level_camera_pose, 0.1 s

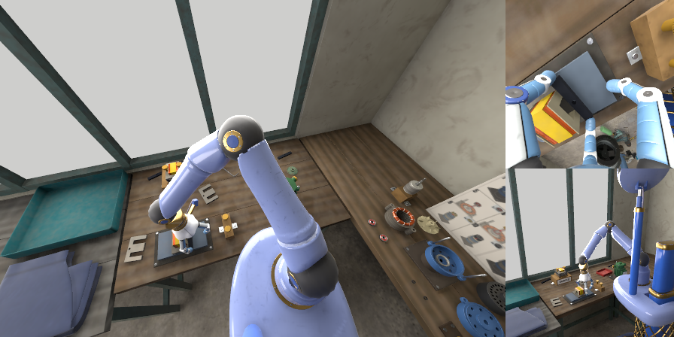R -230 713 215, 11 99 4, 70 -5 -72, 90, tips 0 -64 146, 32 19 145, -50 30 146. Base. Camera 755, 0 79 61, 100 0 0
R442678304511599504570495428090t500500500i500500500m500500500 B500500500

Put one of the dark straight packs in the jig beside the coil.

R442679304510599504570496428075t501514501m512483499
